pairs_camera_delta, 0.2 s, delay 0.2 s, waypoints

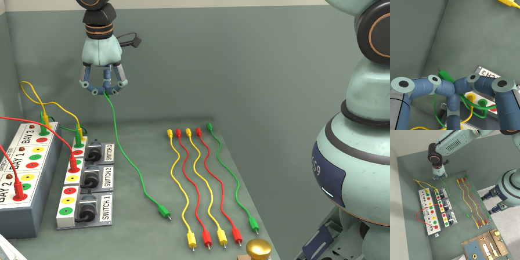R -215 -89 1061, -2 83 55, 5 55 -83, 2, tips 0 -9 129, 8 2 133, -9 2 132. Base. Camera 483, 0 -91 -42

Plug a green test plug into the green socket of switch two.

position x=-34 y=+12 z=-85 rotation rx=-25.1 ry=+3.7 rz=+1.3 grip=-2 thumb thumb_x=+0 thumb_y=+3 thumb_z=-1 index index_x=-12 index_y=-4 index_z=-8 middle middle_x=+12 middle_y=-4 middle_z=-8 | base forward=+0 left=+0 turn_left=-0.1
